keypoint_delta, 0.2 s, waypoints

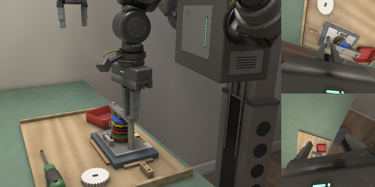R -257 70 1119, 0 100 0, 49 0 87, 110. L -23 254 651, -1 100 0, -57 0 82, 20. Camera 1239, 0 30 95, 100 0 0

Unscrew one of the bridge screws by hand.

R500500500 L500499500510500485489500515
